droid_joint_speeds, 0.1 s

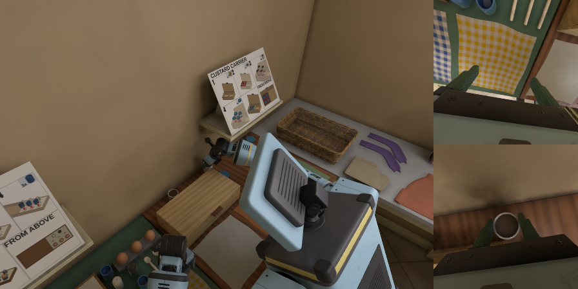R joints 109 17 -62 50 -128 74 -154, 780 -197 71, 49 2 -87, 5 -100 1, 52. L joints 95 67 -41 125 95 -115 55, 402 342 149, 0 0 -100, 0 -100 0, 110. Torso joints 339. Base. Camera 15 581 1141, 51 -57 -65, -75 -67 0

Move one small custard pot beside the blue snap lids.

[-0.03, 0.24, 0.03, 0.22, 0.07, 0.04, -0.05, 0.58, 0.00, 0.00, 0.00, 0.00, 0.00, 0.00, 0.00, 0.00, 0.000, 0.000, 0.000, 0.00]
